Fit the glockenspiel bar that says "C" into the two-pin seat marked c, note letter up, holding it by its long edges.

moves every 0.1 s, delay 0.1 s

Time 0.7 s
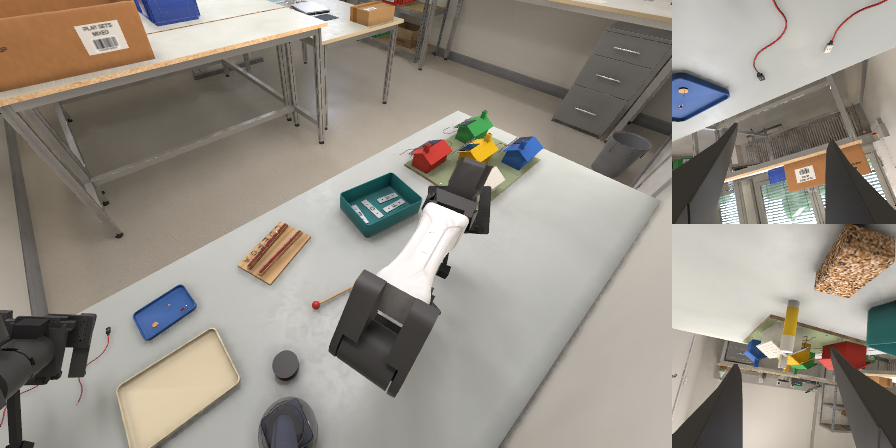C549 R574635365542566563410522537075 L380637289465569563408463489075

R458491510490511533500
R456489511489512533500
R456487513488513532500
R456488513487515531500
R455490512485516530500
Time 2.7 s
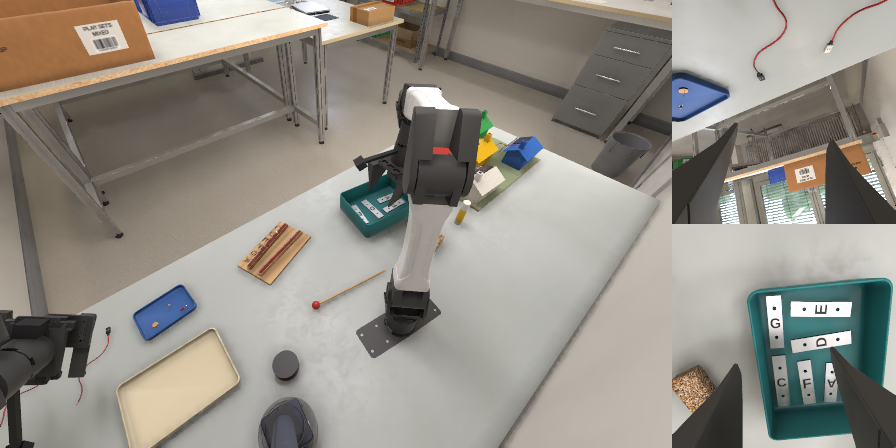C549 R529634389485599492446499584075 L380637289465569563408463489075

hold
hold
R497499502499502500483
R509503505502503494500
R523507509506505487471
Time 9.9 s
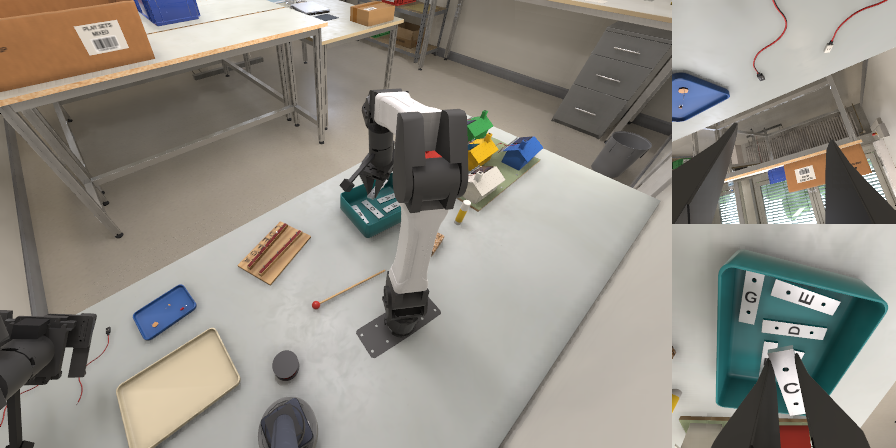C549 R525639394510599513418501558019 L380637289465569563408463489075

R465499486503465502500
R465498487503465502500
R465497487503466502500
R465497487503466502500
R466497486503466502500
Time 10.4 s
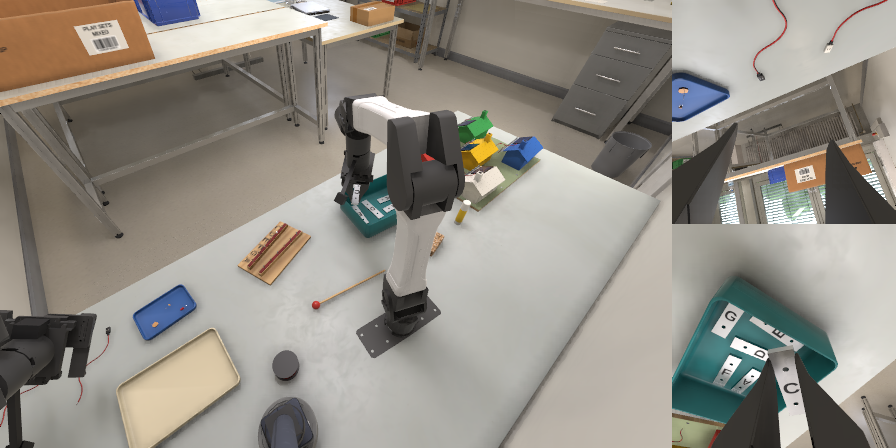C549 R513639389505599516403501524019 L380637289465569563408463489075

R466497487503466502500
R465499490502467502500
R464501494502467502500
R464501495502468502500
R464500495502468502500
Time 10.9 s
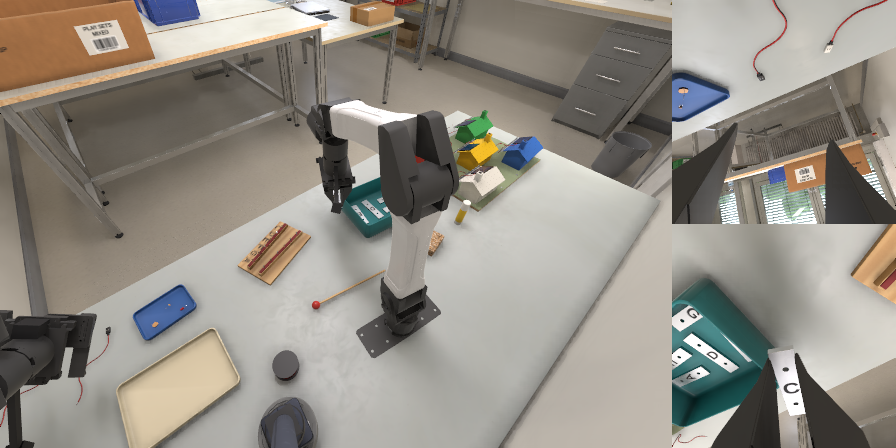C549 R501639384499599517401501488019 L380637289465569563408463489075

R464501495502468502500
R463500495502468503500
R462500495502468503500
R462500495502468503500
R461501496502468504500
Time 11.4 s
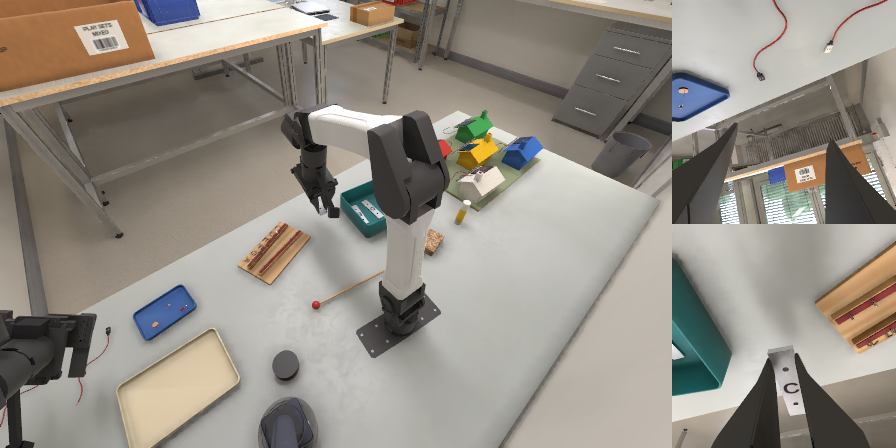C549 R491640379493599515411500455019 L380637289465569563408463489075

R461505496502468504500
R463515493502469503500
R465524491501470503500
R470531490500474502500
R477534489498478501500
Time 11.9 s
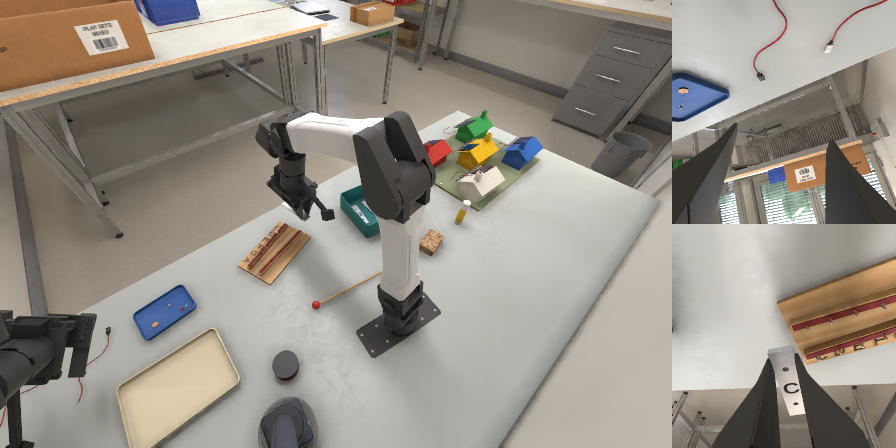C549 R480642375487598513430500428019 L380637289465569563408463489075

R487534489497484499500
R492528491497488498500
hold
hold
hold
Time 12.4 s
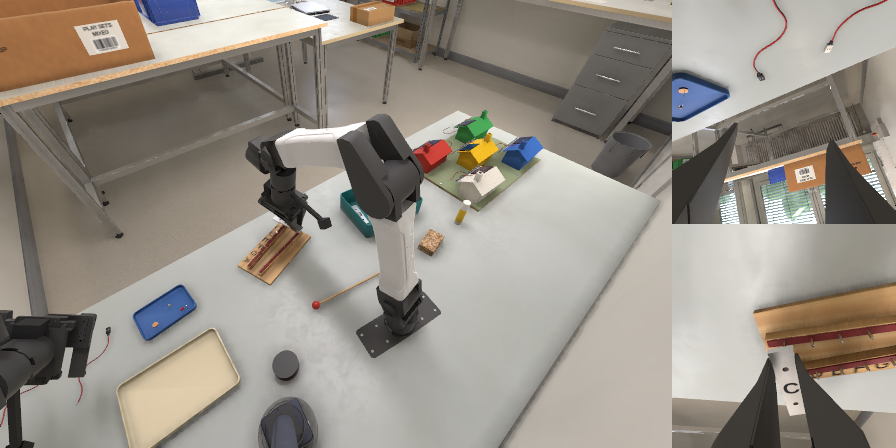C549 R476650372486599509442499419019 L380637289465569563408463489075

R497509497
R498509497
R502512498499498497500
R506515499499499494500
R507519498498499493500
R508521498497499493500
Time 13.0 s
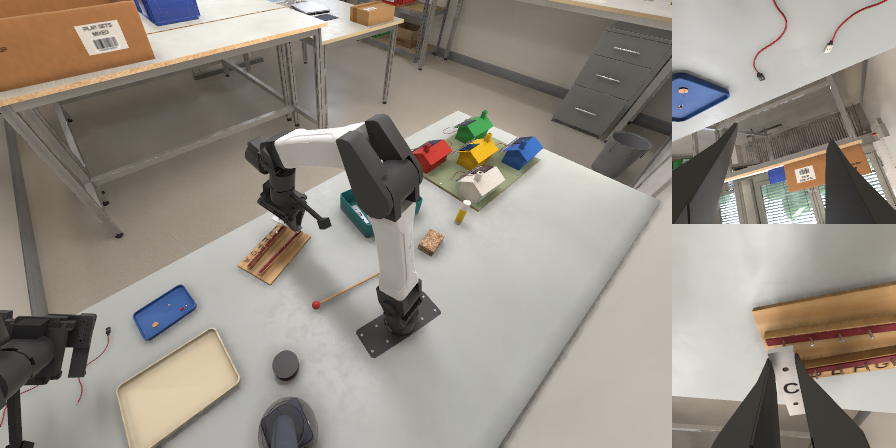C549 R476651372486599509442500418019 L380637289465569563408463489075

hold
hold
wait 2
R502513500
R501517500499499497500
R501521500498499496500
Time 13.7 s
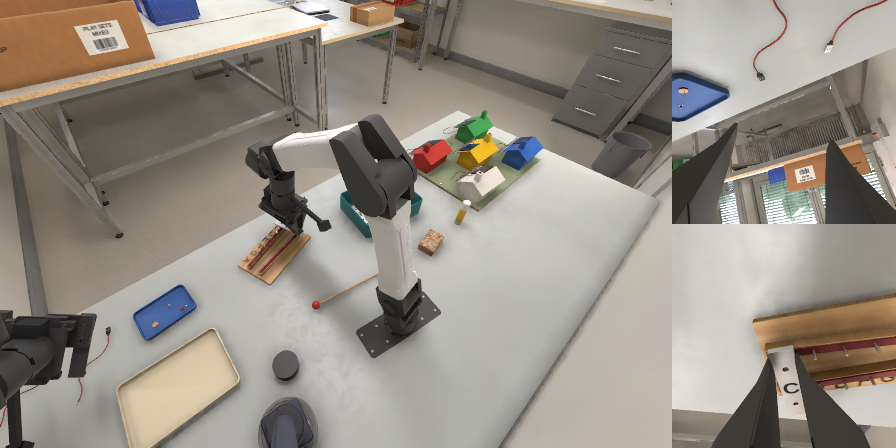C549 R477653372490599507442500418019 L380637289465569563408463489075

R502523499498499495500
R503520499498499496500
hold
R503513499
hold
R503513499499499497510
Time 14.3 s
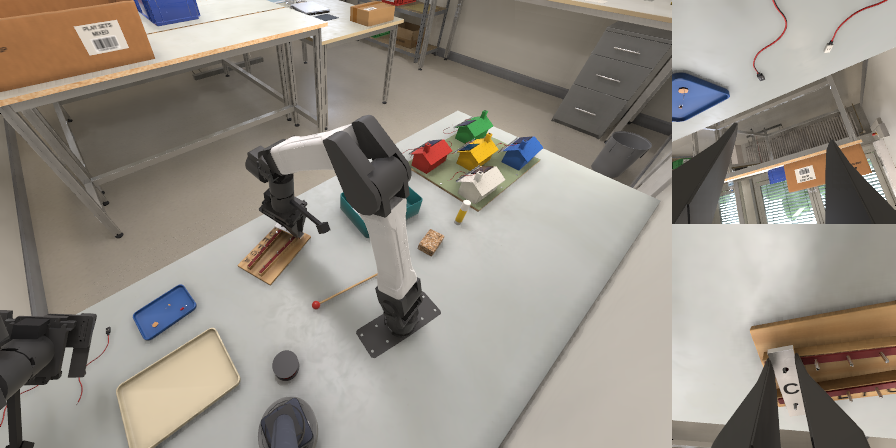C549 R476657372492599506442500418019 L380637289465569563408463489075

R503513499499499497509
R503509499
R503495499499499496500
R502480498499499496540
R500461499500503501540
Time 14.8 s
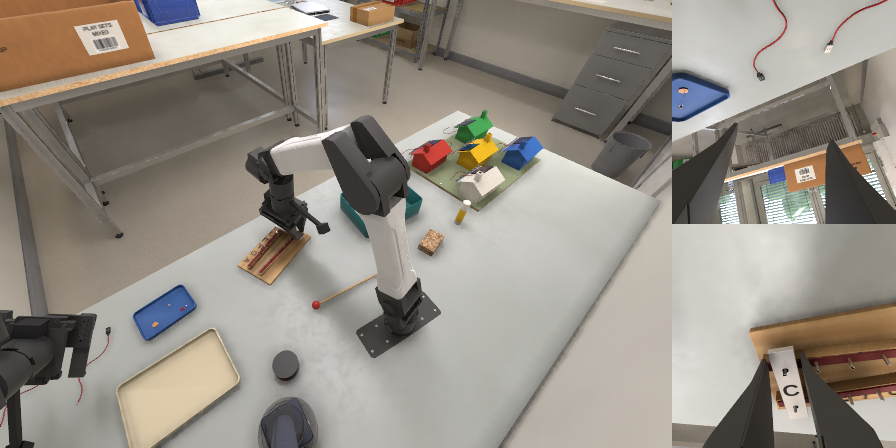C549 R476657372492600505442500418028 L380637289465569563408463489075

R496446500503508509536
R496444497506512516500
R501445493509516521500
R507449489511517523500
R515461484511517522500
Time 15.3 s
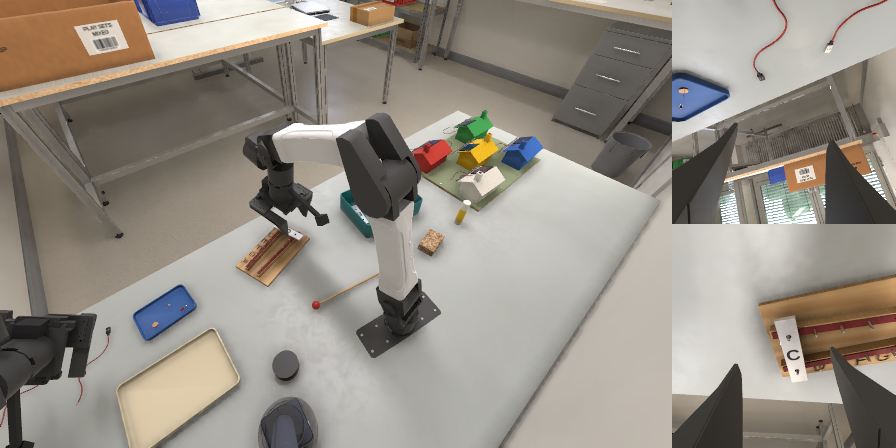C549 R476645372485598510438498422075 L380637289465569563408463489075

R517474482508514518500
R515482484506511514500
R508488490
R503494496503505507500
hold
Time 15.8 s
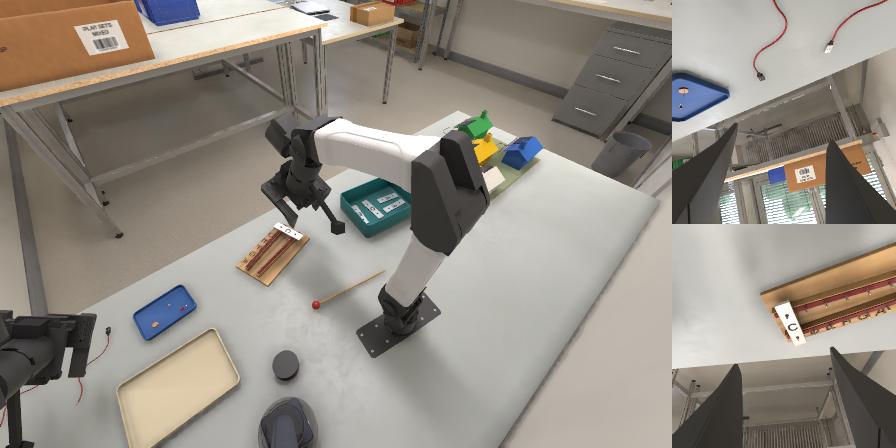C549 R483633366469592524428494431075 L380637289465569563408463489075

hold
R499501500
hold
hold
hold
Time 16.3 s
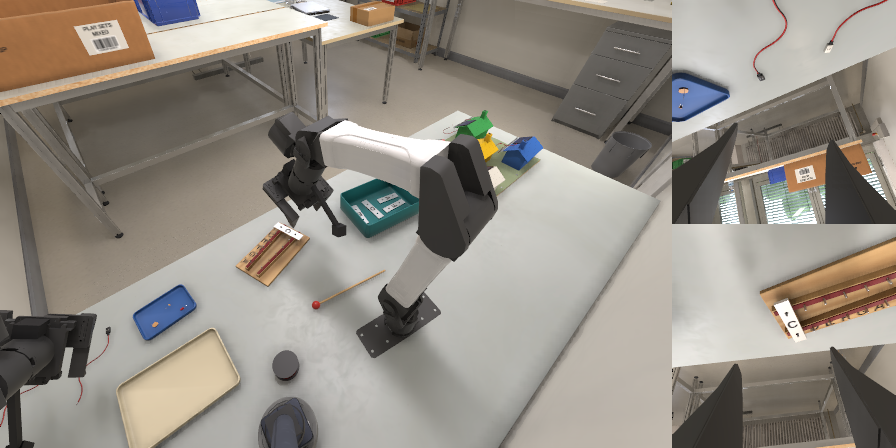C549 R483633366468591525427493432075 L380637289465569563408463489075

hold
hold
hold
hold
hold
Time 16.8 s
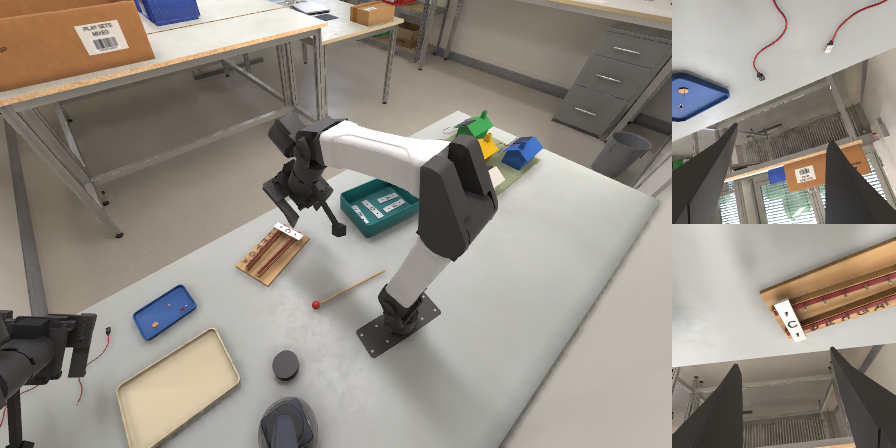C549 R483633366468591525427493432075 L380637289465569563408463489075

done
